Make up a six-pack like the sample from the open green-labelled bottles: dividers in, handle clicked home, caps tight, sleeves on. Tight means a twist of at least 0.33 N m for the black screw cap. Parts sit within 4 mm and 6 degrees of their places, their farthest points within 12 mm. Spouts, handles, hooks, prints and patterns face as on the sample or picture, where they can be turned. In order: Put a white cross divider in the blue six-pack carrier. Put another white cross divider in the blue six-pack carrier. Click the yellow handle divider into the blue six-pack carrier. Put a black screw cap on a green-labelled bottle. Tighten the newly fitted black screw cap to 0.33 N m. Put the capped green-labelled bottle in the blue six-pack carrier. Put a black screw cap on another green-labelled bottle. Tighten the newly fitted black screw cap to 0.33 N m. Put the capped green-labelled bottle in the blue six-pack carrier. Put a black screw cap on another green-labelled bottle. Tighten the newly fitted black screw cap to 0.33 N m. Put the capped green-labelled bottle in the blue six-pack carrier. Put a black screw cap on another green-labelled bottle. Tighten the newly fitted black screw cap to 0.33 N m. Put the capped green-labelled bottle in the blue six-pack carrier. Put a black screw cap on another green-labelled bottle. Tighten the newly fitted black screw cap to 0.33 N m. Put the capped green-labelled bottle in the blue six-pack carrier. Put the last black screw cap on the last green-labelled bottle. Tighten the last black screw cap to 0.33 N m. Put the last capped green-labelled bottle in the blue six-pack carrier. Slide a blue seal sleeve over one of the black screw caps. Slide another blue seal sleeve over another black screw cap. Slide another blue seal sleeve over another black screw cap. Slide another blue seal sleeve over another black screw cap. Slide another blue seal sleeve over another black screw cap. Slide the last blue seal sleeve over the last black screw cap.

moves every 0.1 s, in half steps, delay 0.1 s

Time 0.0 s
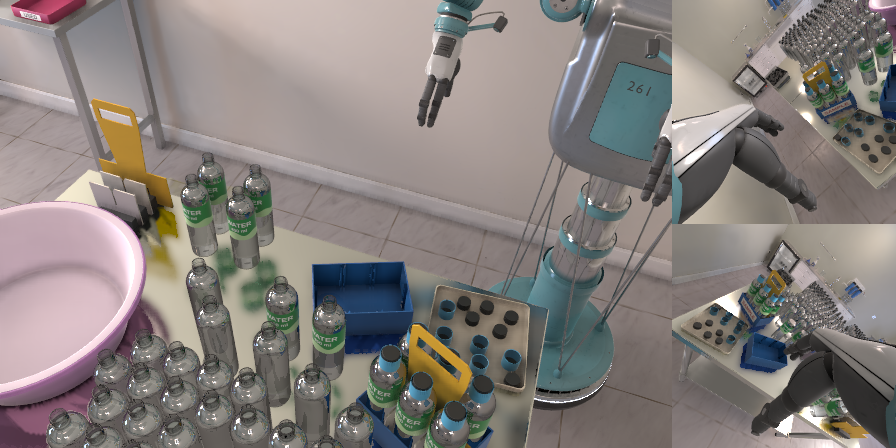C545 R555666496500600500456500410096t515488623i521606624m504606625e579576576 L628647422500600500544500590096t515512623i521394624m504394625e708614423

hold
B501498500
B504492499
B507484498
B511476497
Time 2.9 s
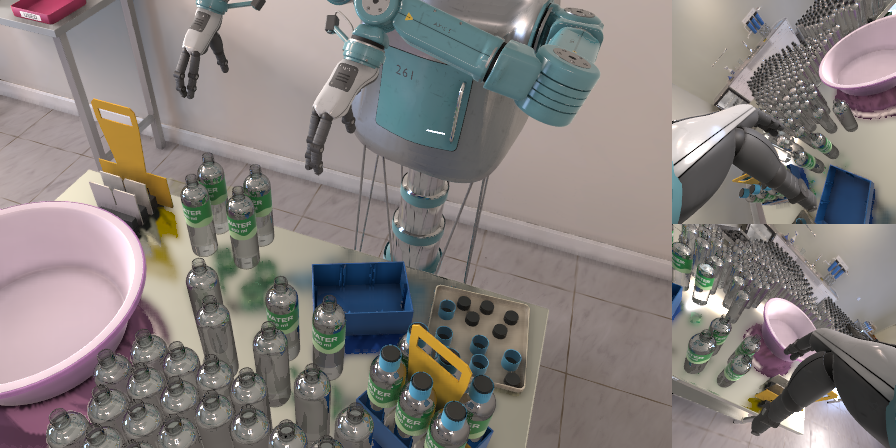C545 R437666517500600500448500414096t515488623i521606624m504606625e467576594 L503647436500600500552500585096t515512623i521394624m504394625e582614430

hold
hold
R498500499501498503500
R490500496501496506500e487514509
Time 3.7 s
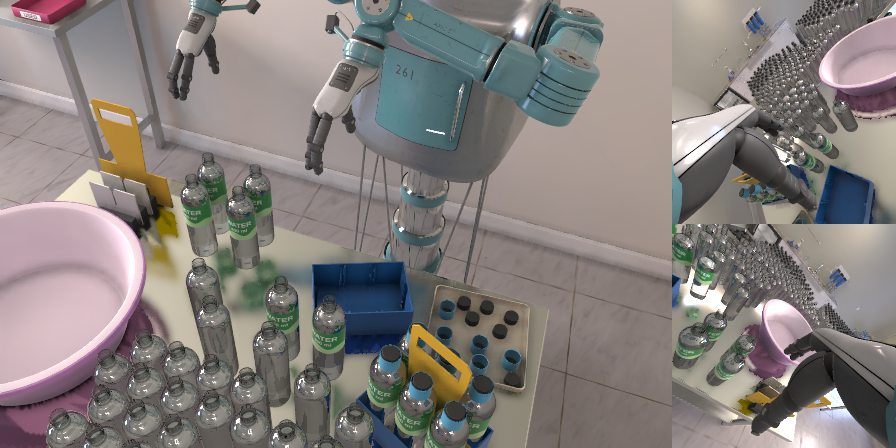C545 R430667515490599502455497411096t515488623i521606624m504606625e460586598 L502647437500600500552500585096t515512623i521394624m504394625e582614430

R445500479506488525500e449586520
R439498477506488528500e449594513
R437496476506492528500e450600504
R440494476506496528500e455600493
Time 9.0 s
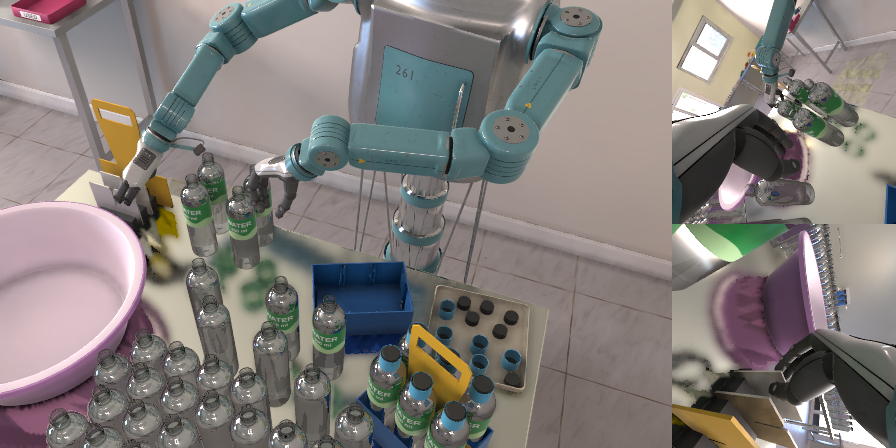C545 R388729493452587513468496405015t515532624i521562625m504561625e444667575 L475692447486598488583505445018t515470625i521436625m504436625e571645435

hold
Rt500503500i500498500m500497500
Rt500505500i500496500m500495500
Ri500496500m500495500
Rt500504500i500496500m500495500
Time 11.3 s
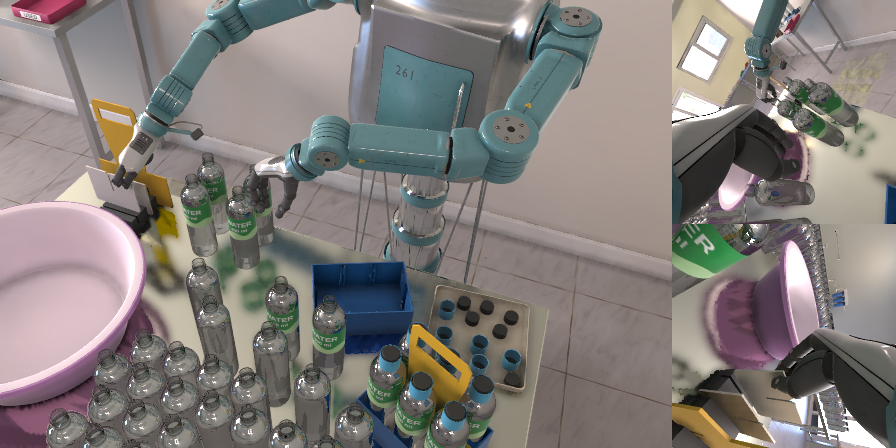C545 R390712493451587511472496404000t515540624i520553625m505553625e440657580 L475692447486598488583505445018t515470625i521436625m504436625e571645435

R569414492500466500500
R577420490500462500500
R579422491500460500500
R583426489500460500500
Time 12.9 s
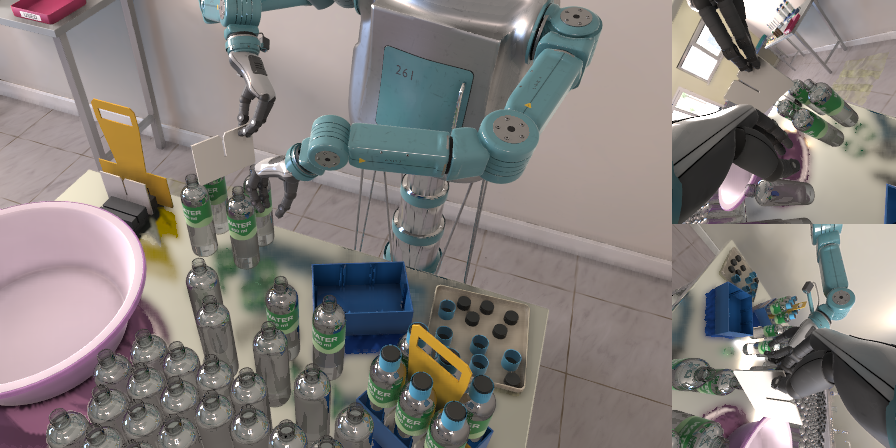C545 R465671475467587463571497429000t515540624i520553625m505553625e437654570 L475692447486598488583505445018t515470625i521436625m504436625e571645435

R557584463500474500500
R547592464500478500500
R541592465500480500500
R534582469500482500500
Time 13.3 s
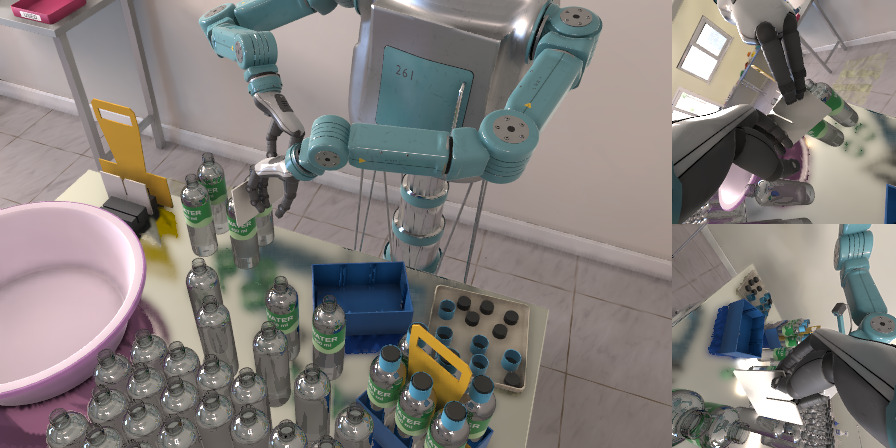C545 R477689467474587457582497443000t515540624i520553625m505553625e442666562 L475692447486598488583505445018t515470625i521436625m504437625e571645435

R528568475500486500500
R520548484498490499500t500516493
R514530490498494499500
hold
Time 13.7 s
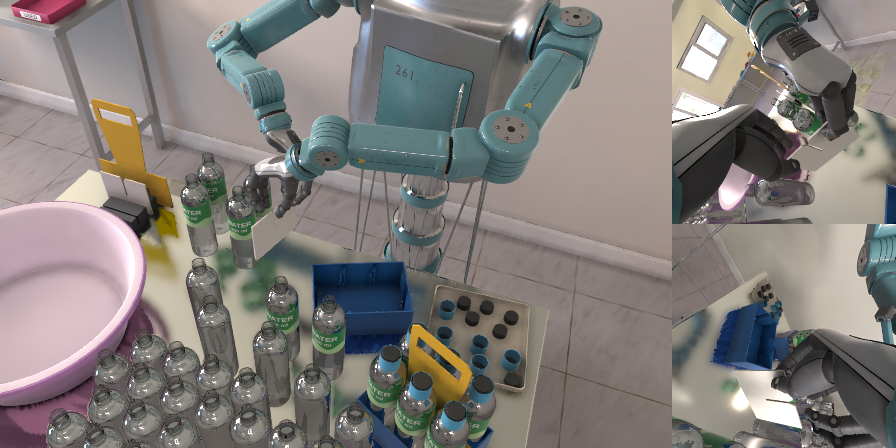C545 R483702462479586455587496452000t515540624i520553625m505552625e445672559 L475692447486598488583505445018t515470625i521436625m504437625e571645435

R501504498
hold
hold
hold
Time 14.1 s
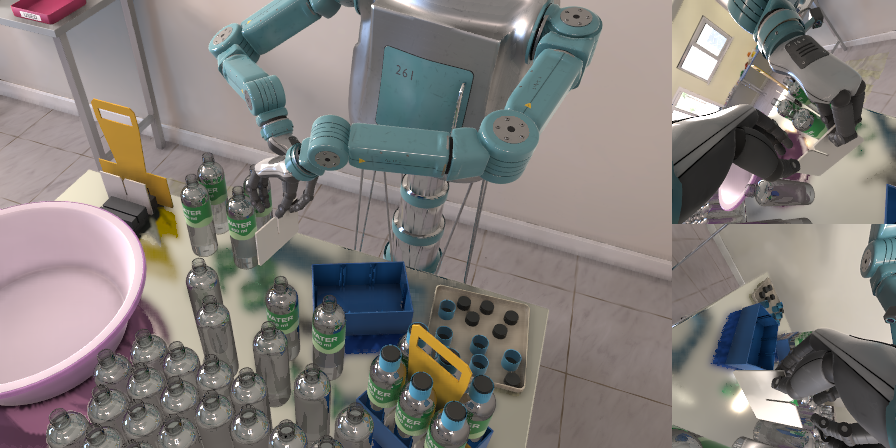C545 R483704462479586454588496452000t515540624i520553625m505552625e445672559 L475692447486598488583505445018t515470625i521436625m504437625e571645435

L497508501500504500500
L493518500500508500500
L490526501500512500500
L490532501502512501500
L492534497500508500500
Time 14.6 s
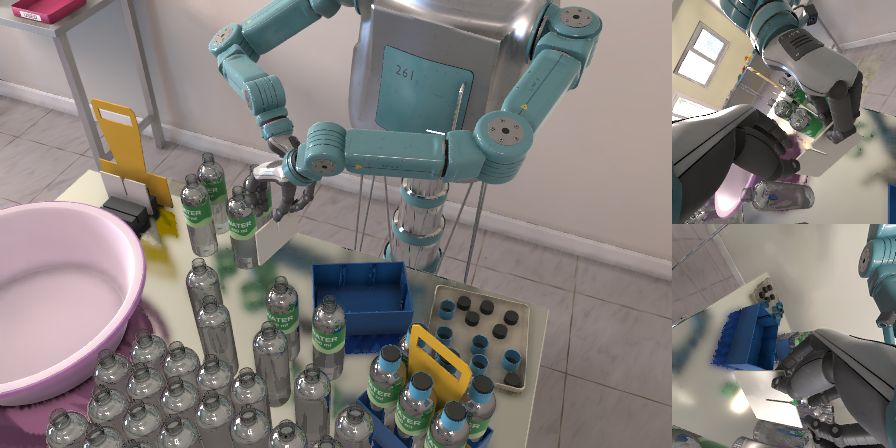C545 R483703462479586454588496452000t515540624i520553625m505552625e445672559 L473696447485598489580506440018t515470625i521436625m504437625e568649438

L495532497500504500500
L495524497
L496518500
L498512499
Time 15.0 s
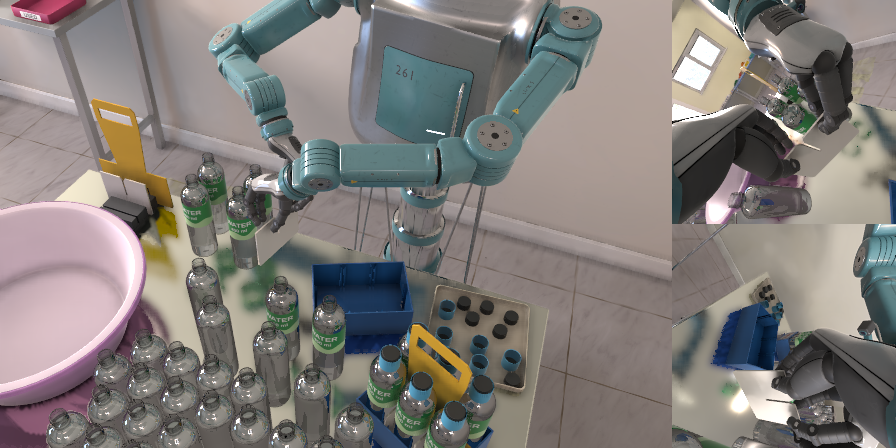C545 R483703462479586454588496452000t515540624i520553625m505552625e445672559 L472702447485598490578506438018t515470625i521436625m504437625e567652441

hold
hold
Lt500497500i500502500m500503500
Lt500494500i500505500m500505500
Lm500505500
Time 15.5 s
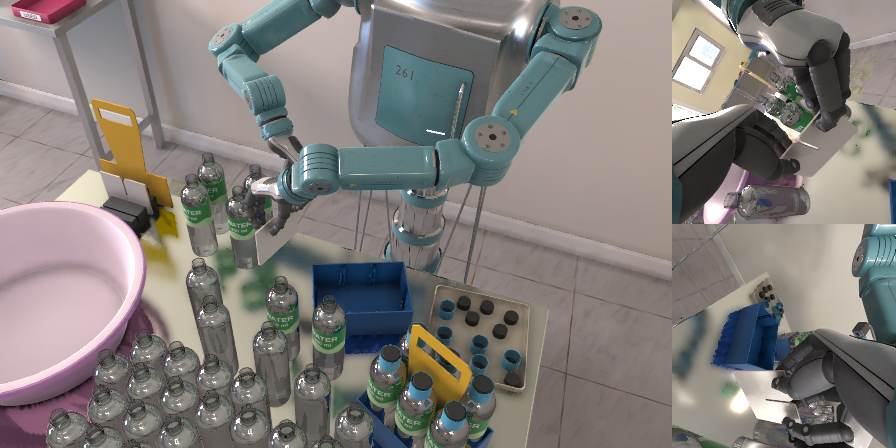C545 R483703462479586454588496452000t515540624i520553625m505552625e445672559 L472703447485598490578506438016t515469625i521437625m504438626e567652441

Lt500495500i500505500m500506500
Lt500495500i500505500m500506500
Lt500495500i500505500m500506500
Lt500495500i500505500m500505500
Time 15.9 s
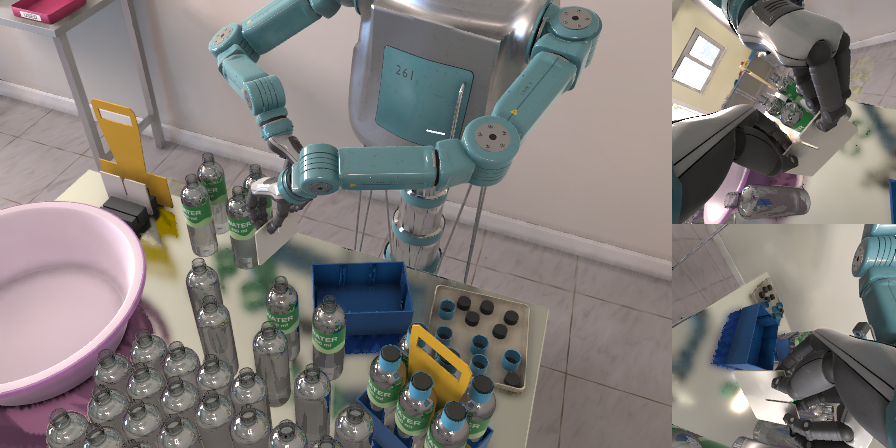C545 R483703462479586454588496452000t515540624i520553625m505552625e445672559 L472703447485598490578506438002t515462625i521444626m504445626e567652441

Lt500498499m500502499
Lt500491497i500504498m500503498
Lt501484494i499508496m500505497
Lt502480492i499510495m500507496
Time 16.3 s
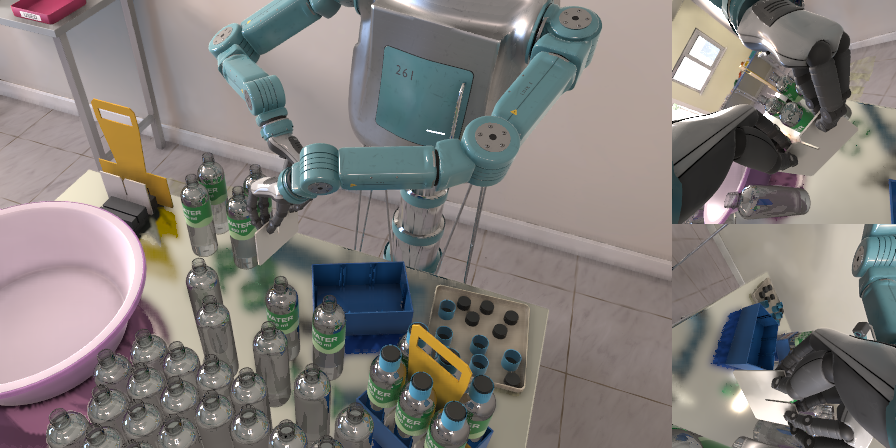C545 R483703462479586454588496452000t515540624i520553625m505552625e445672559 L472703447485598490578506438000t515461625i521447625m504447626e567652441

hold
Li499510496
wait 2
Rt500508497i500495498m500497498
Rt500501500i500499500m500499500
Rt500499500i500501500m500501500
Rt500499500i500502500m500502500
Rt500499500i500502500m500503500
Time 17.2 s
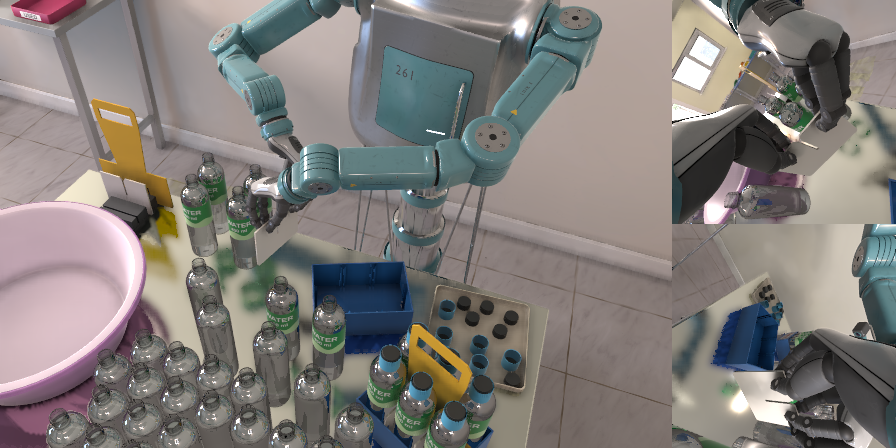C545 R483703462479586454588496452002t515538624i520555625m505553626e445672559 L472703447485598490578506438000t515460624i520447625m503447625e567652441

Rt500498500i500503500m500503500
Rt500494500i500506500m500507500
Rt500493500
Ri501504500
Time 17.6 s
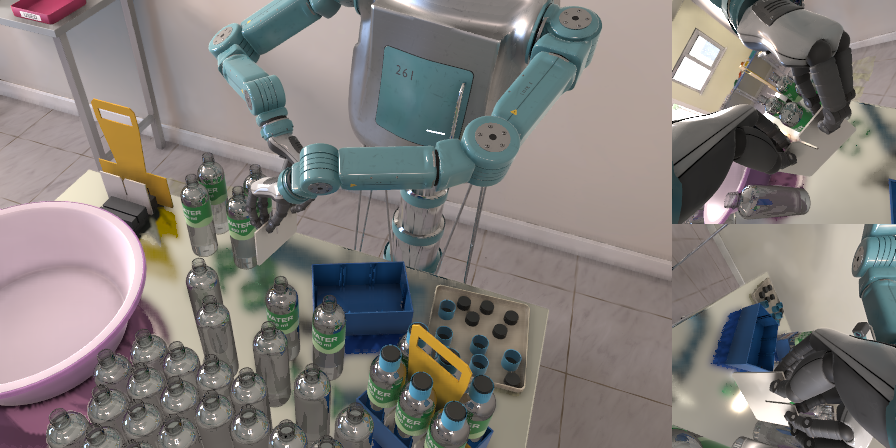C545 R483703462479586454588496452013t515532624i520560625m504560625e445672559 L472703447485598490578506438000t515459624i520447625m503447625e567652441

Rt500499500
R502494504
R504482509
R506472513
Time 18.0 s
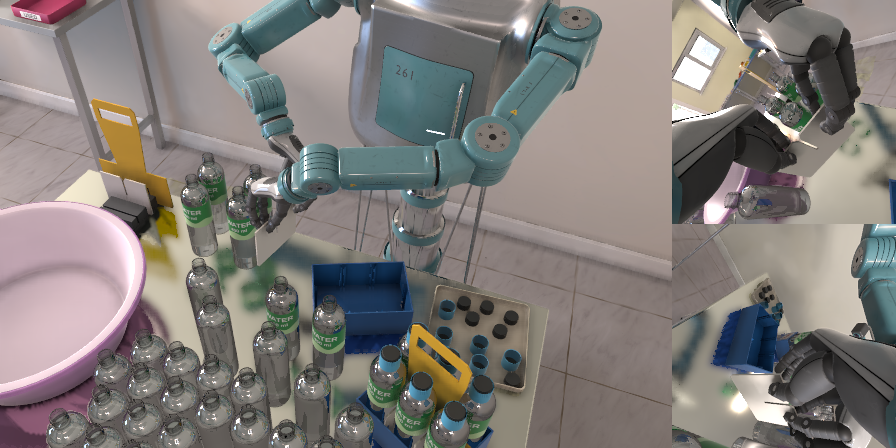C545 R483702463479586454588496452015t515531624i521562625m504561625e445671559 L472703447485598490578506438000t515459624i520447625m503447625e567652441

R508466517
R501472517502502501500 L504500498500498500500
R488484516502506501500 L512500496500496500500
R466490516500514500500 L527502491500490500500e532496475
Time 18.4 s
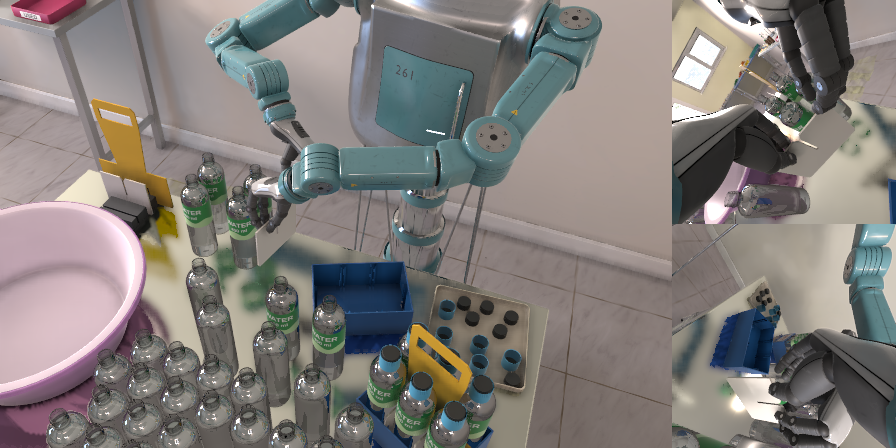C545 R483696466477587455587497450015t515531624i521562625m504561625e443669561 L473703446485598490579506439000t515459624i520447625m503447625e568652440

R443490523500522500500 L542504486500484500500e550494466
R425488528500530500500 L560504481500478500500e570494457
R415486533500536500500 L577506476501472498500
R411486536500538500500 L589508472501468498500t501482493i500511495m501507497
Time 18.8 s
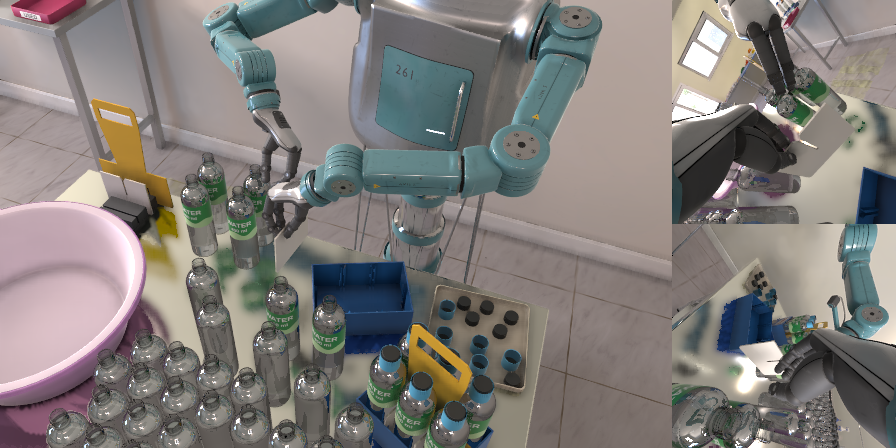C545 R468694472469587461575497434015t515531624i521562625m504561625e441662572 L485704442487598487588506452000t515459624i520447625m503447625e582651431

R410484533500536500500 L592508471501468498500
R412488534500536500500 L594510472501466498500
R414492535500538500500 L594510472501466498500
R417498533500538500500 L592510471501466498500
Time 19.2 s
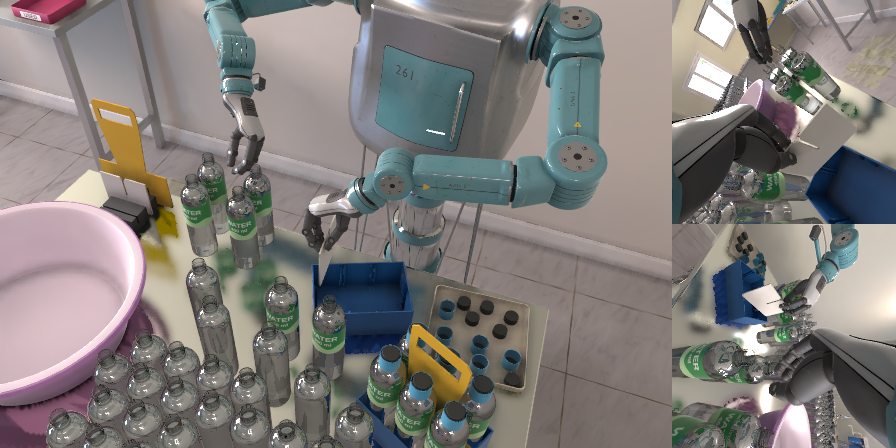C545 R449691480460587470554496416015t515531624i521562625m504561625e439651583 L505706436491598484597505475000t515460624i521447625m504447626e603651426

R420504532499536502500 L590508470500466500500
R423510532501536503500 L582508472500470500500
R426516531502538501500 L569506477501474498500
R427526529500538500500 L550504485501482498500
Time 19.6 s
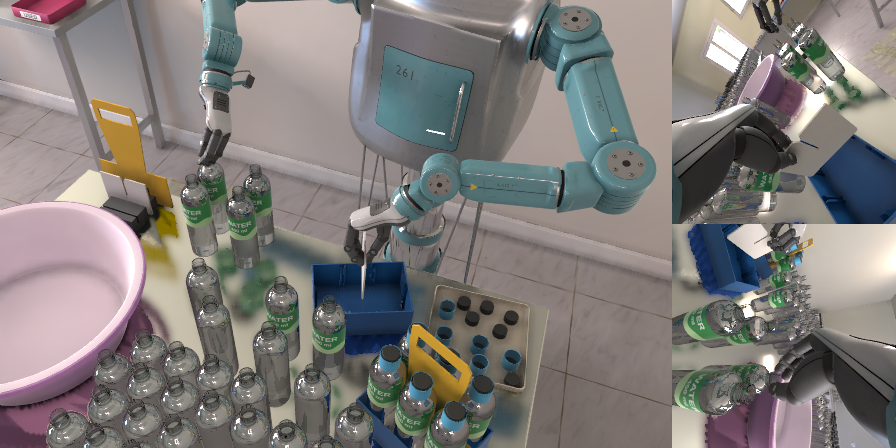C545 R432693487453587482530496405015t515531624i521562625m504561625e440644589 L522708430494598483600505497000t515460624i521447625m504447626e620653426

R427534529500538500500 L533504490501488498500
R427542529500536500500 L516502494500494500500
R430552529500536500500 L507500497
R431560527502538501500 Le499492497
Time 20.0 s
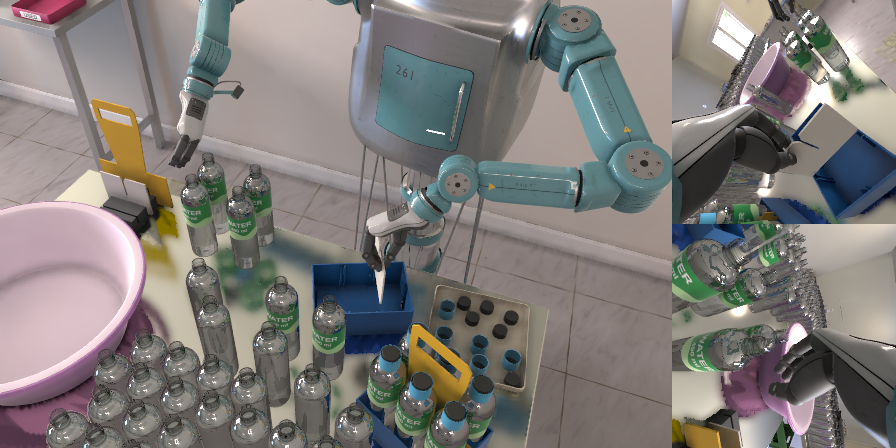C545 R417702494451587495503496400015t515531624i521562625m504561625e441645591 L527708429495598483600505503000t515460624i521447625m504447626e625653427

R431564527502538501500e506542487
R433564524500536500500e508542488
R436558523499532502500
R449548520501526503500
